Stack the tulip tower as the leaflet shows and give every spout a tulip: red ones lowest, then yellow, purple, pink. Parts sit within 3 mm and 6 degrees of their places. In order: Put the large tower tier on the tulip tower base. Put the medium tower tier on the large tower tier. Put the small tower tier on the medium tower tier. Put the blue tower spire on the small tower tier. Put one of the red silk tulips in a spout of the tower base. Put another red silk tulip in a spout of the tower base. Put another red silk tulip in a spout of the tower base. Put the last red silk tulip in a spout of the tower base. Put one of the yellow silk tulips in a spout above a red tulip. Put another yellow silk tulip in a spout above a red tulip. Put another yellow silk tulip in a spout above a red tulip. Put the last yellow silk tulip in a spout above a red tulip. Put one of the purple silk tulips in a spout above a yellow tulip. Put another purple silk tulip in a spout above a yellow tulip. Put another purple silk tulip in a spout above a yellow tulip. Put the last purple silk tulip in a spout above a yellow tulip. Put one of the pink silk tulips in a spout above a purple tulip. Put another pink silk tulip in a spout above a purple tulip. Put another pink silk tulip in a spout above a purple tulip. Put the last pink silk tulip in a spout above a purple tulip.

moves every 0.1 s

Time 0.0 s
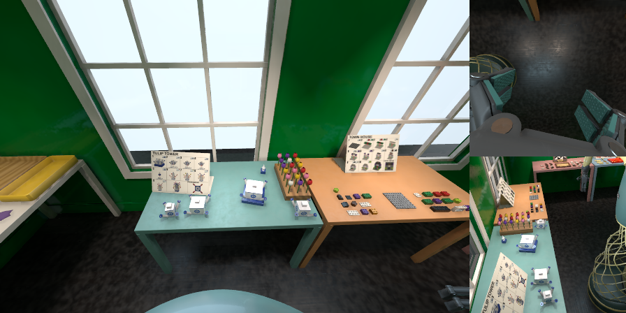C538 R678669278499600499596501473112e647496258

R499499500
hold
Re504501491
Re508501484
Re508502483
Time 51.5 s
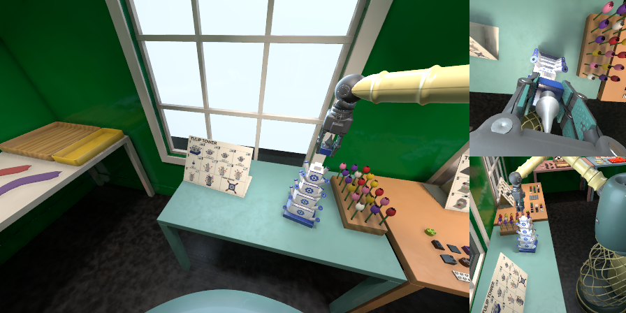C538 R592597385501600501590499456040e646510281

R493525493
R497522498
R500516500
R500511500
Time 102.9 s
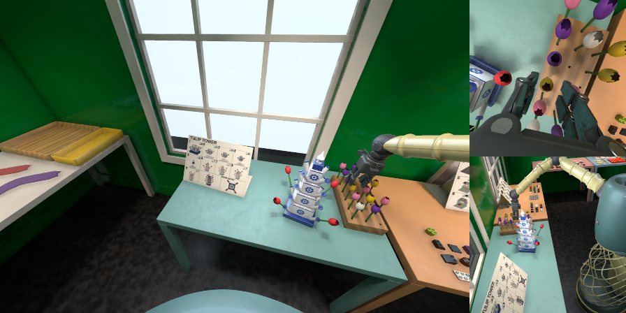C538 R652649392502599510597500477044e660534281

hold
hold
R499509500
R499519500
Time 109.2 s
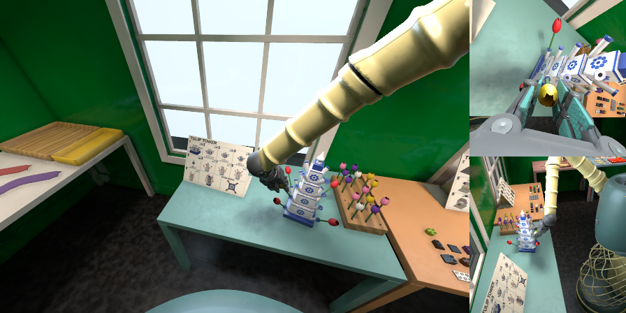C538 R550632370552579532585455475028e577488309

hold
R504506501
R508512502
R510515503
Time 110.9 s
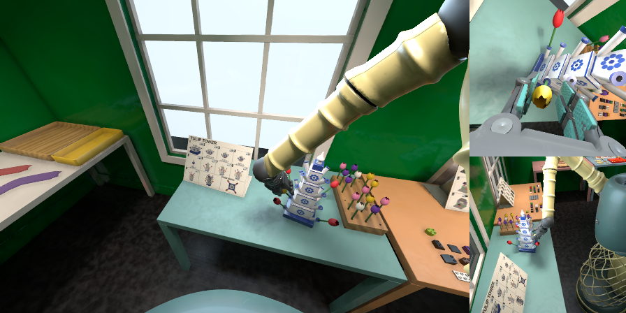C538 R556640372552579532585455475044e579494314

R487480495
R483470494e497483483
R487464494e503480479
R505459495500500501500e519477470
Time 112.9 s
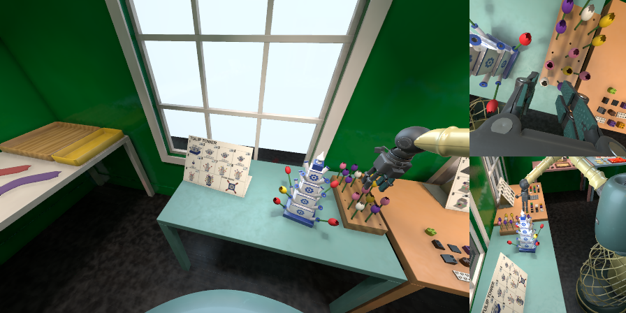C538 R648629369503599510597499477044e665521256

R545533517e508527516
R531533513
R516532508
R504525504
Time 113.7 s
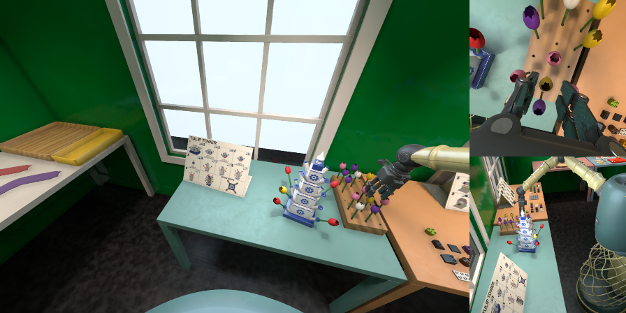C538 R663649374502599510597500477044e667532264

hold
hold
R498509501
R497519501e501510507
R497525501e502513508
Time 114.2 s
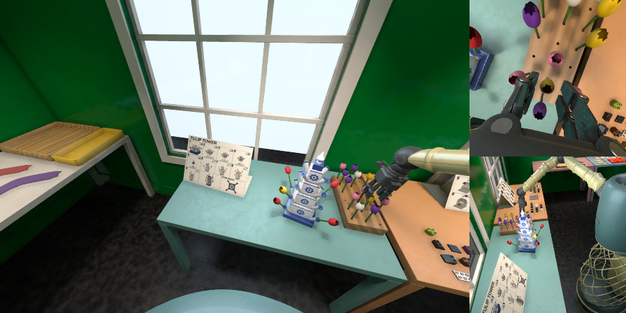C538 R663653375503599510597500477044e668534266

R499525500
R499521500
R499515500
R499507500
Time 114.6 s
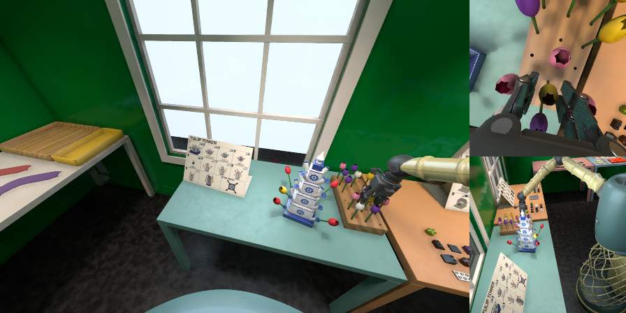C538 R663662375503599510597500477044e668538269

hold
hold
R500499500500500500481
hold
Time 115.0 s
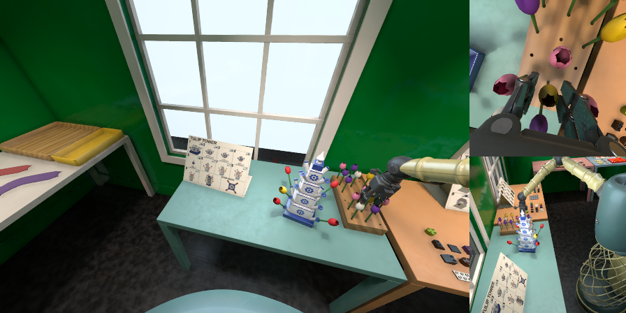C538 R663663375503599510597500477044e668538269

hold
hold
hold
hold
R499488500
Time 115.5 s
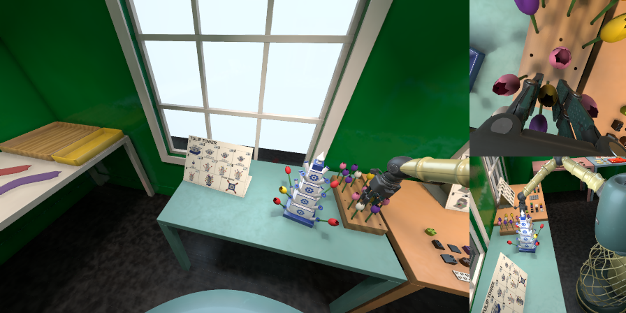C538 R663663375503599510597500477027e668538269

R499475500
R499464500e500487488
R498458500e500486486
R495449501498500500500e496480488
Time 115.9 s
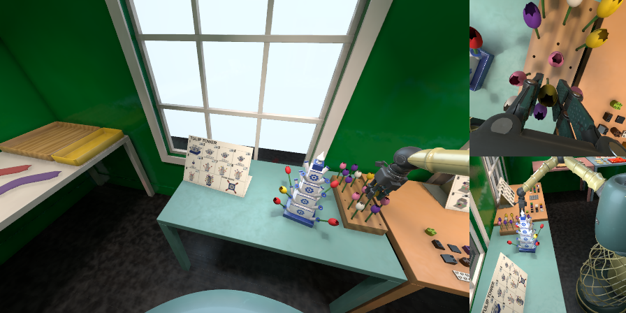C538 R663649375503599511597500477027e668532264

R490441502496500499500e491474494
R482438505493500498500e483470506
R475439510490500497500e476468518
R467444517488500496500e469469531
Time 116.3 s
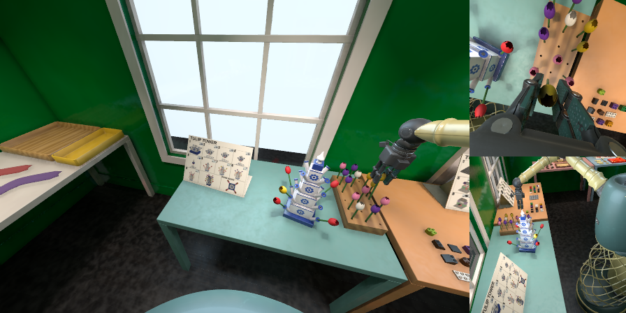C538 R656624377505600502597495477027e661520265

R462451523488500496500e463472540
R457459530488500496500e457478549
R454467536488500496500e453486555
R451477541488500497500e450495560
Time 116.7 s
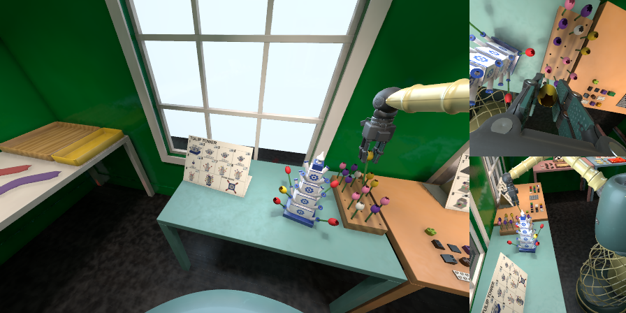C538 R639605389511598485597486478027e644510284

R451486543488500497500e448503562
R451494545488500496500e445512564
R451500546489500496500e443521563
R450506545490500496500e442529560
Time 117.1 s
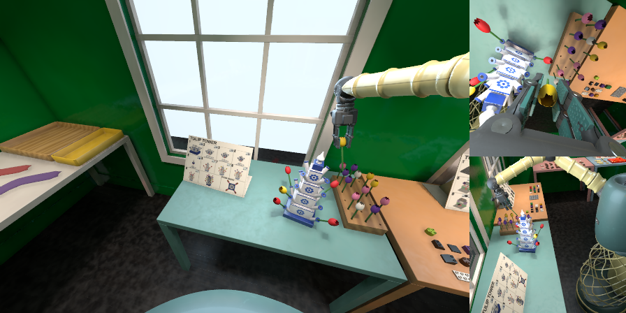C538 R619601408516593468596478481027e621515311

R450510543491500497500e442535556
R449515541493500498500e444539549
R448519538496500498500e447540542
R447524531e453536533
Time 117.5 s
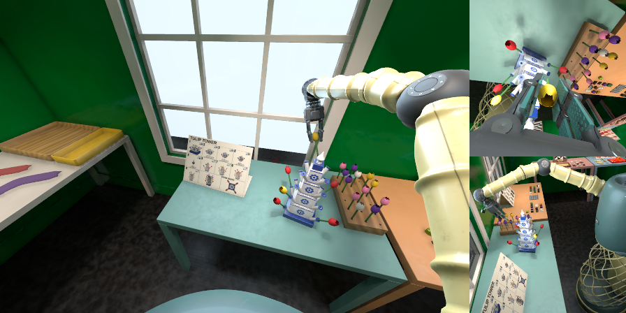C538 R600606423518589458595473483027e597531332

R447528524e459532525
R452531512e472522516
R461533500
R478529491
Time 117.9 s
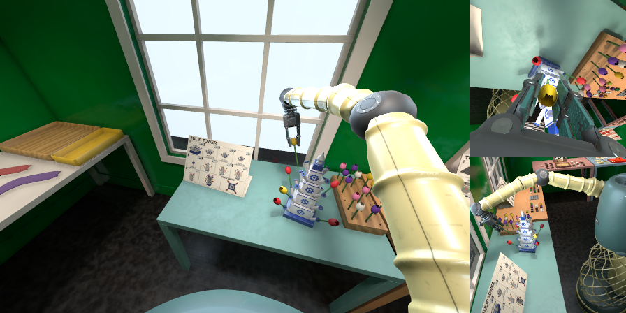C538 R577620431519588458594472484027e584541340

R492523487
R500516490
R501511493
R501506496
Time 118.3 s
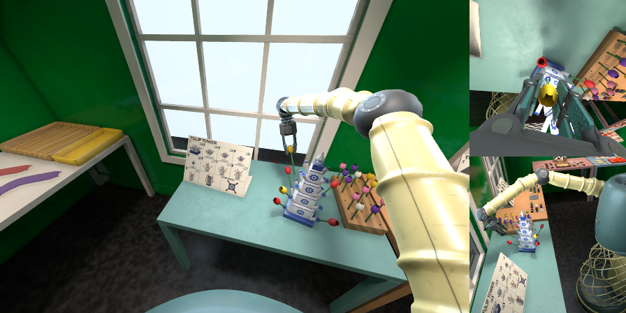C538 R575628427519589458595472484027e586540339

R501502498
R500501499
R500500499
hold
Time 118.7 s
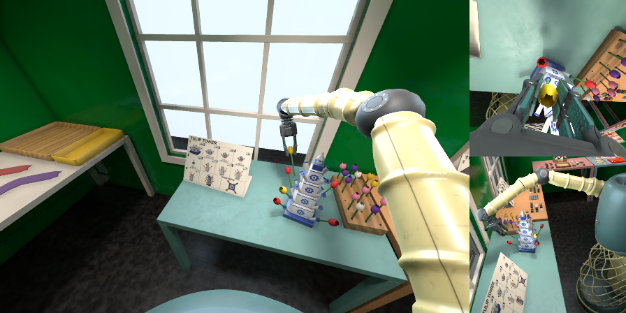C538 R575628426519589458595472484027e587540338

hold
hold
hold
R501503496
R503507491
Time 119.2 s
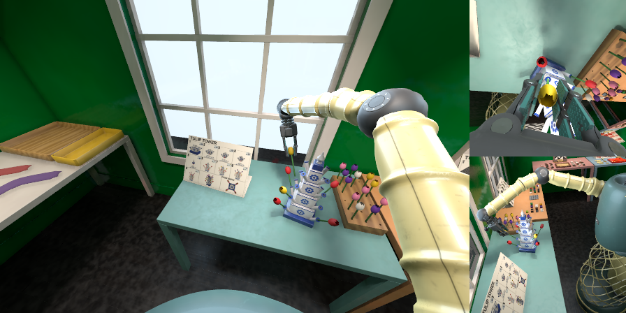C538 R575629426519589458595472484027e588539338

R504508490
R503508493
R501505496
hold
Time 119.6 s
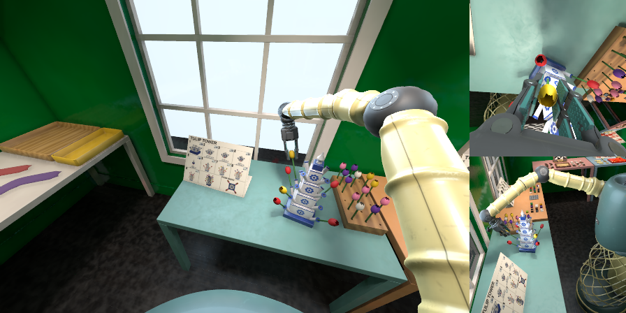C538 R576632423519589458595472484027e590538337

R500500500
hold
hold
hold
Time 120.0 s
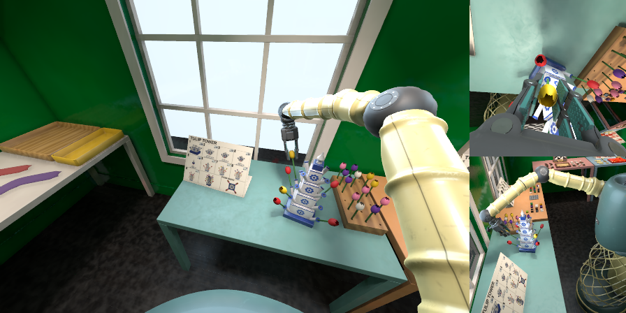C538 R577632423519589458595472484027e590538337

R501505496
R502511492e508502498
R503515490e510502497
R503515490e509502498
